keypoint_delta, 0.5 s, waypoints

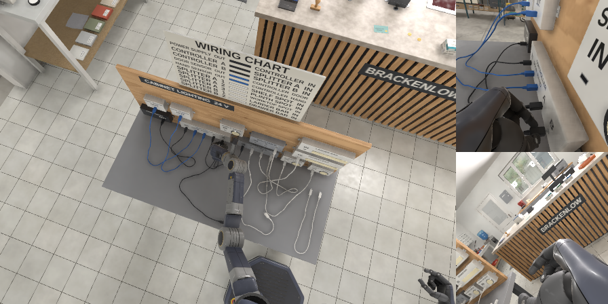R 798 1222 -127, -76 14 64, 64 0 77, 18, tips 15 23 124, 15 70 125, 6 43 74, -10 40 66, -22 39 60. L -28 1317 479, 19 76 63, 98 -8 -19, 0, tips 11 -37 124, 16 -58 125, 7 -45 63, -11 -43 56, -22 -42 51. Base. Camera 1402, 0 95 31, 100 0 0

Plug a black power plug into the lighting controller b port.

R500500500504501504498501497t500499500i500500500m500500500r500500499l500500500 L506498504496501499496501498t508465482i507535480m500500500r500500500l501501500 B500500500
